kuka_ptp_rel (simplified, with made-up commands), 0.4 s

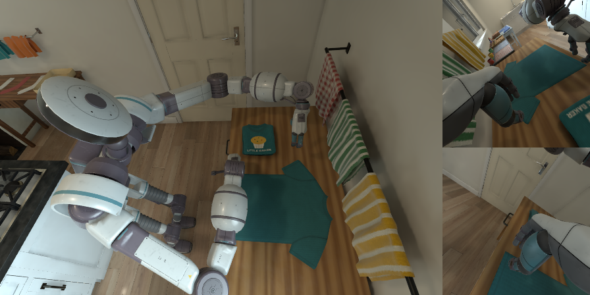R joints 89 27 -80 116 69 -61 -6, 510 156 854, 0 0 -100, -1 100 0, 36, tips 21 30 153, 30 86 155, 6 86 154. L joints 100 44 -64 70 108 -84 -68, 824 276 978, 1 -1 -100, 1 100 -1, 36, tips 21 -30 153, 30 -86 154, 6 -87 154. Torso joints 435. Base. Camera 610 -421 1886, -14 57 -81, 99 8 -12

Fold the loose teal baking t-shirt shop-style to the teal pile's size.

R: PTP_REL {A1 -0.56, A2 -0.06, A3 -0.32, A4 -0.31, A5 -0.63, A6 0.39, A7 -0.25}
L: PTP_REL {A1 -2.16, A2 -4.26, A3 -0.03, A4 -6.19, A5 -1.99, A6 1.68, A7 -3.76}
L: GRIP(36.0)
